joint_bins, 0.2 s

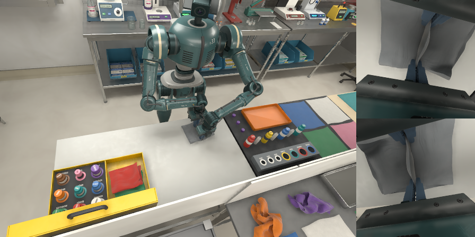R joints 34 15 -77 106 32 -97 73, 300 7 15, 8 1 -100, 12 -99 0, 4. L joints 64 14 -97 85 70 -76 -101, 398 13 15, -8 0 -100, -10 100 0, 4. Torso joints 489. Base. Camera 931 -417 961, -57 27 -77, 27 95 13

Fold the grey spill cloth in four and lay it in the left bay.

128 128 128 129 128 128 128 4 128 128 128 128 128 128 128 2 128 128 128 128
